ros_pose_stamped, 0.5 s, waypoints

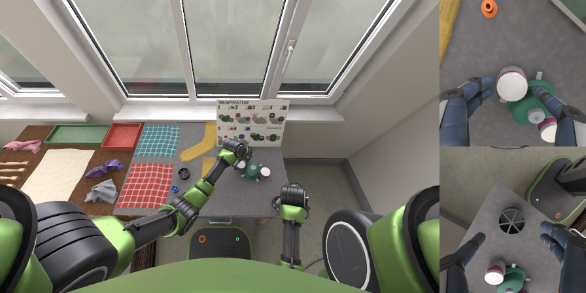R 295 -310 852, 0 0 -100, -64 77 0, 92, tips 0 -55 145, 12 54 146, -12 54 147. L 510 -124 816, 0 0 -100, 46 -89 0, 64, tips 0 41 145, 12 -39 147, -12 -40 147. Base. Head 0 57. Camera 102 -1 1633, 54 0 -84, 0 -100 0
right_pose: {position: {x: 0.2955, y: -0.3103, z: 0.8516}, orientation: {x: -0.342, y: 0.940, z: 0.002, w: 0.002}}
right_gripper: {position: 0.0916}
right_thumb: {thumb_x: 0.0000, thumb_y: -0.0549, thumb_z: 0.1454}
right_index: {index_x: 0.0115, index_y: 0.0536, index_z: 0.1464}
right_middle: {middle_x: -0.0115, middle_y: 0.0539, middle_z: 0.1468}
left_pose: {position: {x: 0.5095, y: -0.1244, z: 0.8162}, orientation: {x: 0.972, y: 0.237, z: 0.002, w: 0.000}}
left_gripper: {position: 0.0637}
left_thumb: {thumb_x: 0.0000, thumb_y: 0.0412, thumb_z: 0.1454}
left_index: {index_x: 0.0115, index_y: -0.0394, index_z: 0.1468}
left_middle: {middle_x: -0.0115, middle_y: -0.0398, middle_z: 0.1468}
base: {forward: 0.0000, left: 0.0000, turn_left: 0.000}
head: {pan: 0.002, tilt: 0.999}

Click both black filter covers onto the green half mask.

right_pose: {position: {x: 0.2954, y: -0.3102, z: 0.8517}, orientation: {x: -0.342, y: 0.940, z: 0.001, w: 0.002}}
right_gripper: {position: 0.0918}
right_thumb: {thumb_x: 0.0000, thumb_y: -0.0552, thumb_z: 0.1454}
right_index: {index_x: 0.0115, index_y: 0.0540, index_z: 0.1464}
right_middle: {middle_x: -0.0115, middle_y: 0.0543, middle_z: 0.1468}
left_pose: {position: {x: 0.5105, y: -0.1240, z: 0.8275}, orientation: {x: 0.972, y: 0.237, z: 0.002, w: 0.000}}
left_gripper: {position: 0.0728}
left_thumb: {thumb_x: 0.0000, thumb_y: 0.0450, thumb_z: 0.1453}
left_index: {index_x: 0.0115, index_y: -0.0437, index_z: 0.1466}
left_middle: {middle_x: -0.0115, middle_y: -0.0440, middle_z: 0.1466}
base: {forward: 0.0002, left: 0.0000, turn_left: 0.000}
